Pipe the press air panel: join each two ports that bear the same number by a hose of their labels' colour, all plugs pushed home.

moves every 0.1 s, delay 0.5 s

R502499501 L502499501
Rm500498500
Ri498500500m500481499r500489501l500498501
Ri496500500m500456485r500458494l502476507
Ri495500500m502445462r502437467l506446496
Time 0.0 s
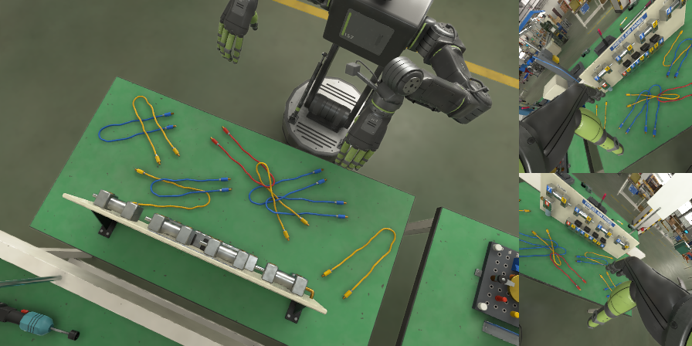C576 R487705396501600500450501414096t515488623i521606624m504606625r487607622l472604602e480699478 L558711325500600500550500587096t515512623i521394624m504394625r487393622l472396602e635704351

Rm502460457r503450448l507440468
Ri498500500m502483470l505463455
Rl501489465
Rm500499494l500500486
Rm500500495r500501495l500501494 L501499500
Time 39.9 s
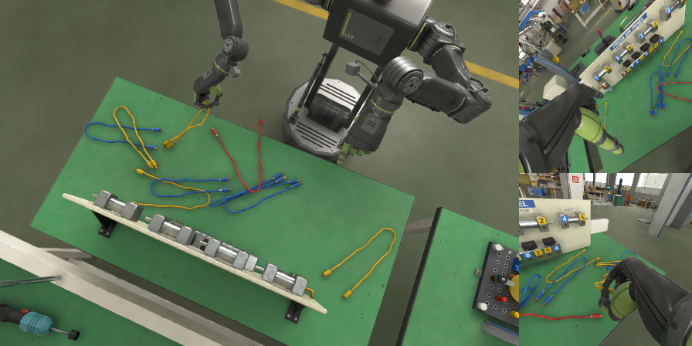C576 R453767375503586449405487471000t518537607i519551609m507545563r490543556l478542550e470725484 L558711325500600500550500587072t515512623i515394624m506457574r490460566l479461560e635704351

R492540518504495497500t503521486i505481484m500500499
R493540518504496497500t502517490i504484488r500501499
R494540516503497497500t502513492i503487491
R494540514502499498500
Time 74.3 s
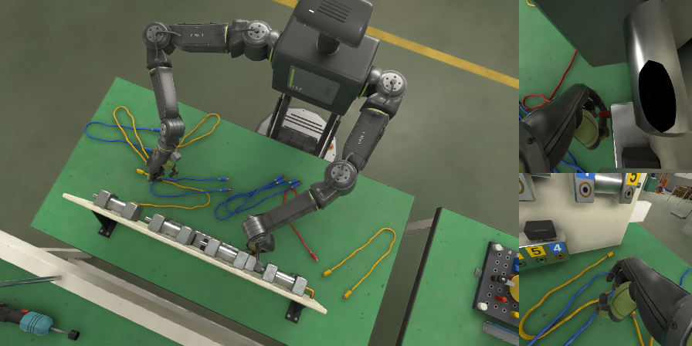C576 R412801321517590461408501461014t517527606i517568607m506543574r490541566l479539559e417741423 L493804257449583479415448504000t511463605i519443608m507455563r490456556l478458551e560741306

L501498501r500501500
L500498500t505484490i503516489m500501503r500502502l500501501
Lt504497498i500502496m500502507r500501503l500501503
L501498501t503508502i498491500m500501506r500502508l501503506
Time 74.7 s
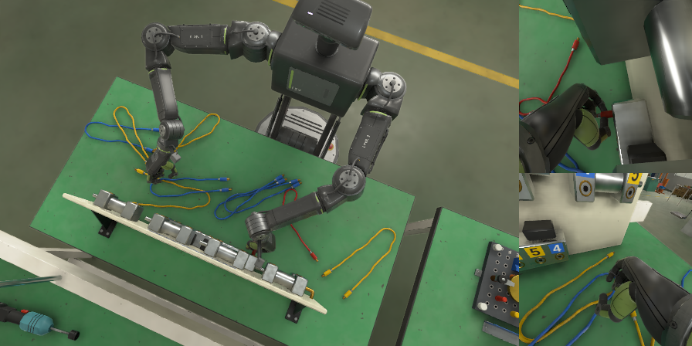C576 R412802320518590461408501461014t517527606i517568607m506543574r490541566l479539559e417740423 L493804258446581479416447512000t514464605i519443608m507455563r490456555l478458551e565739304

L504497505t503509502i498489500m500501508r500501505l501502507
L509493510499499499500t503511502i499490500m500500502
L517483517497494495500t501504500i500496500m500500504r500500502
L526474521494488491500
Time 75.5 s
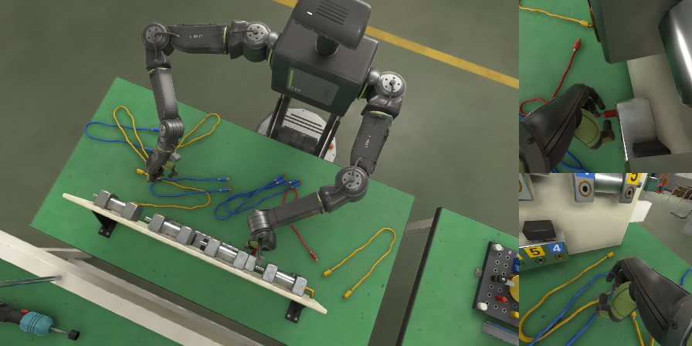C576 R412802320517590461408501461014t517527606i517568607m506543574r490541566l479539559e417740423 L495802260447582478415448511015t518475607i517431607m507457572r490459563l479461559e569736302

L554505491496483484500
L552509491497483483500
L545517493499484484500
L536524494500486486500
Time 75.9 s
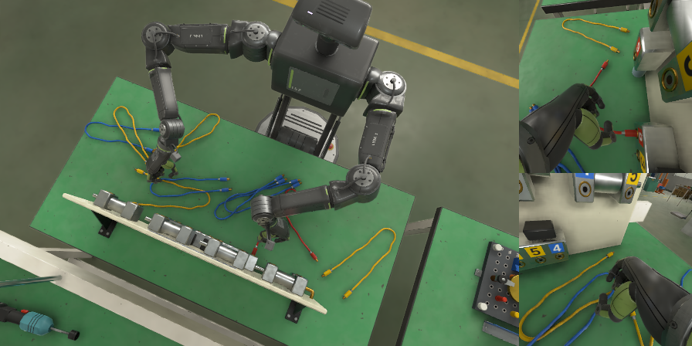C576 R412801321517590461408501461014t517527606i517568607m506543574r490541566l479539559e417740423 L513794264470587460406466496015t518474607i517432607m507457574r490459565l479461559e574729301

L522523496500491490500
L510518499500495495500
L504509501
hold
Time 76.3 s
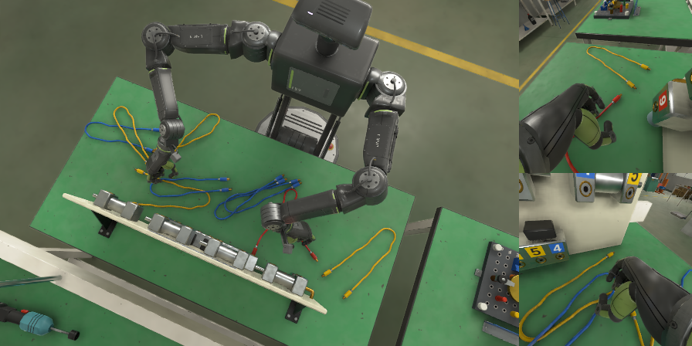C576 R412801320517590461408501461014t517527606i517568607m506543574r490541566l479539559e417740423 L536798259502588452404488473015t518474607i517432607m507457574r490460566l479461559e576732300

hold
L501499500
L501500500
L502505498500497500500
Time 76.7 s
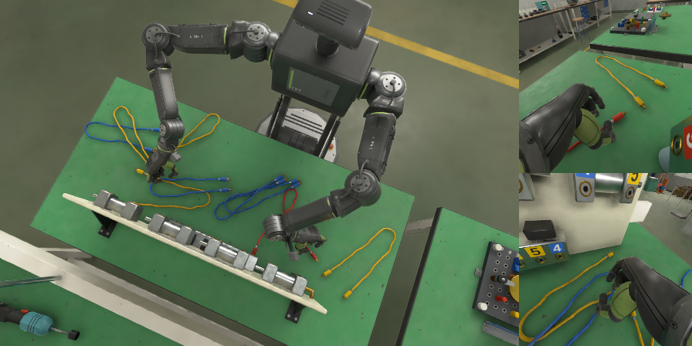C576 R412802320517590461408501461014t517527606i517568607m506543574r490541566l479539559e417740423 L545807258519587454408500461015t518474607i517432607m507457574r490460566l479461559e574739301

L503510495499494500500
L504512493500493500500
L504513493500493500500
L504512495
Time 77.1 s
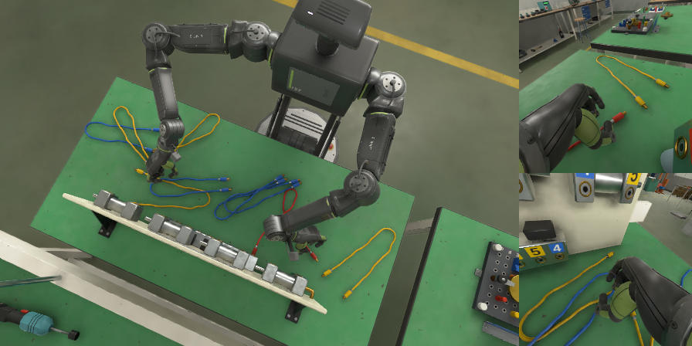C576 R412801320517590461408501461014t517527606i517568607m506543574r490541566l479539559e417740423 L545807258519587454408500462015t518474607i517432607m507457574r490460566l479461559e574739301

L505511495
L505509496
L504507497
L502504499
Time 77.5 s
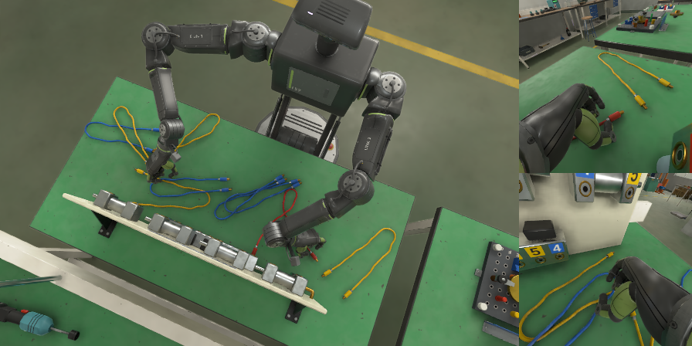C576 R412801320517590461408501461014t517527606i517568607m506543574r490541566l479539559e417740423 L546813255524587456412500453015t518474607i517432607m507457574r490460566l479461559e569745302

hold
Lt499500500
hold
L501501500500499500500t499496500i500505500
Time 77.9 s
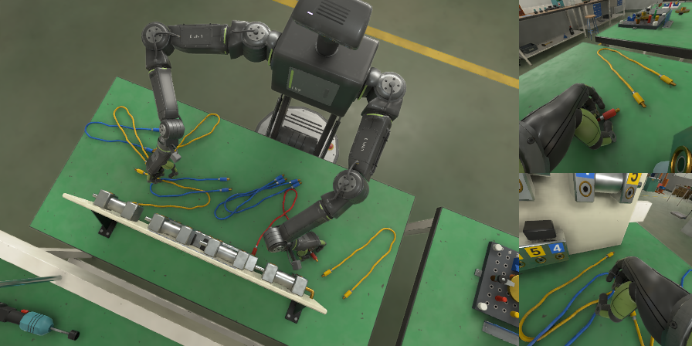C576 R412801320517590461408501461014t517527606i517568607m506543574r490541566l479539559e417740423 L547817253524586456412500452015t518474607i517432607m507457574r490460566l479461559e568748303

L501502500500496500500
L501502500500494500500
L500502501500495500500t500498501i501504501
L501502501i500504501
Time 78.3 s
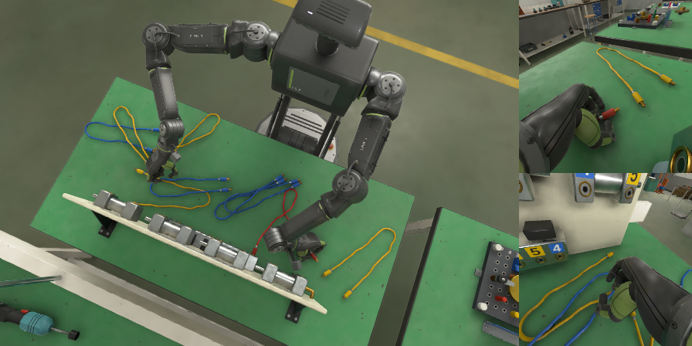C576 R412801320517590461408501461014t517527606i517568607m506543574r490541566l479539559e417740423 L547817253524586456412500452014t518474606i517432607m507457574r490460566l479461559e568748303

Lt500498501i500504501
Lt499497500i500505500
L502503501t500496500i501505500
Lt500501500i500501500
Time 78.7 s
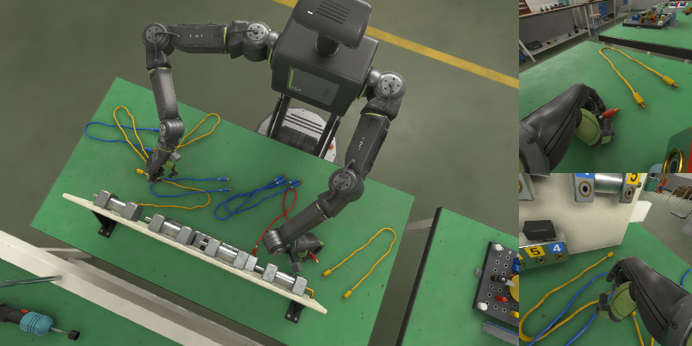C576 R412801320517590461408501461014t517527606i517568607m506543574r490541566l479539559e417740423 L547817253527586457416499446008t518470606i518437607m507457574r490460566l479461559e565750305

Lt501491496i502509496m500500499r500499499l500499499
Lt501482490i503517489m500500497r500500497l500500498
L502501501t503475485i505521484l501500497
L501495504i504521485m500500497r500500497l501499497
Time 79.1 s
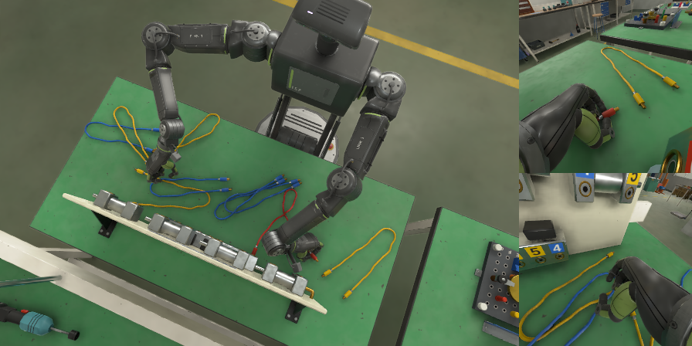C576 R412801320517590461408501461014t517527606i517568607m506543574r490541566l479539559e417740423 L547817253527586457416500446003t518468606i518442608m507457574r490460566l479461559e564751305

L501489506499501501500t503477486m500500497r500500497l501499497
L502487508498504507500t503479488i505520486m500500497r500500497
L505488509499507513500t502483491i504517489m500500497r500500497l500500498
L507488510499511517500t503480488i505520486m500500497r500500497l500500498
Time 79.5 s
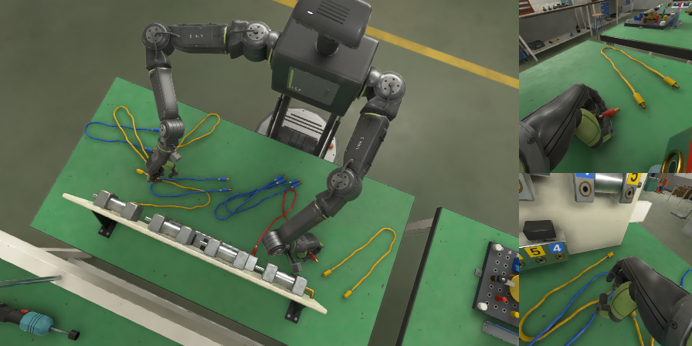C576 R412801320517590461408501461014t517527606i517568607m506543574r490541566l479539559e417740423 L547817253527586457416500446001t518465605i519443607m507457572r490460564l479461557e564751305

L507487512500514521500t503478486i505522484m500500497l500500498e556473489
L508485515502517523500m500500497r500499498l500499498e560475494
L509483517503519522500
L505480514504522519500m500499498
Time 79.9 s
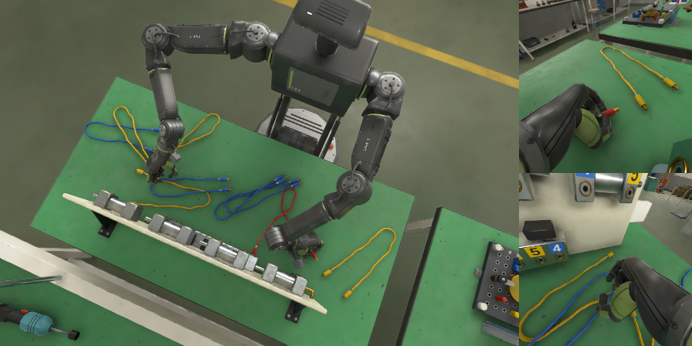C576 R412802320518590461408501461014t517527606i517568607m506543574r490541566l479539559e417740423 L547813255516588454413491451000t518465605i518443607m507457568r490460560l479460554e576743300

L497475506503524516500r499499499l500499499
L490476497501526513500t503479487i505521485
L485480489499527511500t503481489i504519487m500499499r499499499
L483485484497526511500t502485492i503516491m500499498r500499499l500499499
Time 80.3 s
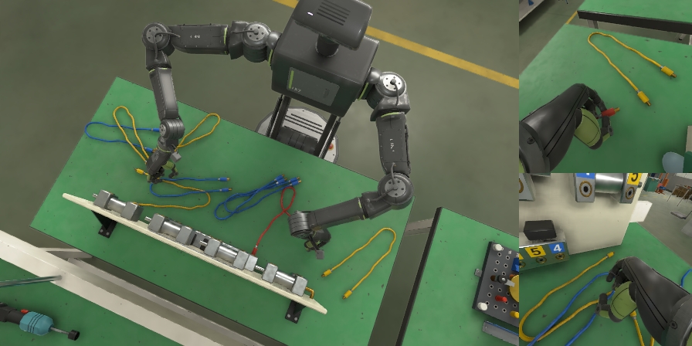C576 R412802320518590461408501461014t517527606i517568607m506543574r490541566l479539559e417741424 L548807261477587456411463472000t518465605i519443607m507456564r491459557l479459552e603732298

L484489483496523513500t501489494i502512493
L488492486497518512500t502487493i503515491r500499499
L492496489499511507500t503484491i501517489m500500501
L495499493500505504500
